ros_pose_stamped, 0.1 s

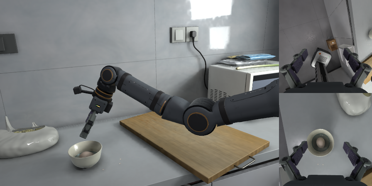R 754 -191 132, 45 24 -86, 51 -86 3, 106. L 420 333 293, 32 -9 -94, 45 -86 23, 106. Camera 245 352 464, 44 -86 -27, -90 -44 -5
right_pose: {position: {x: 0.7541, y: -0.1912, z: 0.1323}, orientation: {x: -0.930, y: -0.258, z: -0.256, w: 0.057}}
right_gripper: {position: 0.1059}
left_pose: {position: {x: 0.4201, y: 0.3333, z: 0.2930}, orientation: {x: 0.953, y: 0.250, z: 0.146, w: 0.084}}
left_gripper: {position: 0.1060}

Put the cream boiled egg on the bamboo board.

right_pose: {position: {x: 0.7539, y: -0.1691, z: 0.1282}, orientation: {x: -0.934, y: -0.247, z: -0.250, w: 0.065}}
left_pose: {position: {x: 0.4203, y: 0.3328, z: 0.2932}, orientation: {x: 0.953, y: 0.250, z: 0.147, w: 0.084}}
